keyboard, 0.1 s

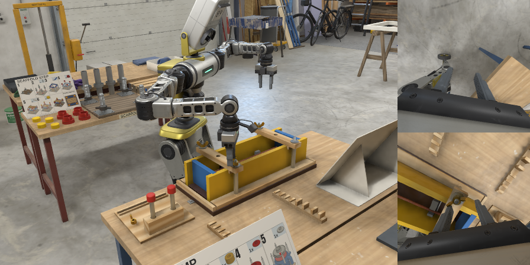R 90 615 1199, 2 100 0, -23 0 -97, 51. L 346 573 1983, 0 100 0, 81 0 -58, 50. Base. Camera 1604, -2 39 92, 100 5 0

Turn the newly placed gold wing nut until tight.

R> d11 r1 s6
